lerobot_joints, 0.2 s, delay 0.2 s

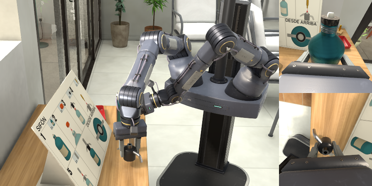R joints -9 74 -7 39 -13 71 -31, 671 -124 60, 0 0 -100, 68 -73 0, 45. L joints -33 73 10 100 -11 -42 -23, 442 -274 83, 47 -80 -37, -86 -50 0, 89. Torso joints 480. Base. Camera 1546 360 773, -80 -41 -43, -47 88 3
{"right_j1.pos": -9.3, "right_j2.pos": 73.8, "right_j3.pos": -7.5, "right_j4.pos": 38.5, "right_j5.pos": -13.4, "right_j6.pos": 70.8, "right_j7.pos": -31.0, "right_grip.pos": 41, "left_j1.pos": -32.8, "left_j2.pos": 73.2, "left_j3.pos": 9.7, "left_j4.pos": 99.6, "left_j5.pos": -11.4, "left_j6.pos": -41.9, "left_j7.pos": -22.7, "left_grip.pos": 81, "t1.pos": 480.0, "forward.pos": 0.0, "left.pos": 0.0, "turn_left.pos": 0.0}

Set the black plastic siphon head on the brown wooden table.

{"right_j1.pos": -8.3, "right_j2.pos": 78.9, "right_j3.pos": -8.1, "right_j4.pos": 34.2, "right_j5.pos": -12.7, "right_j6.pos": 69.9, "right_j7.pos": -26.6, "right_grip.pos": 31, "left_j1.pos": -32.7, "left_j2.pos": 73.6, "left_j3.pos": 9.5, "left_j4.pos": 99.5, "left_j5.pos": -11.7, "left_j6.pos": -41.9, "left_j7.pos": -22.7, "left_grip.pos": 71, "t1.pos": 479.9, "forward.pos": 0.0, "left.pos": 0.0, "turn_left.pos": 0.0}
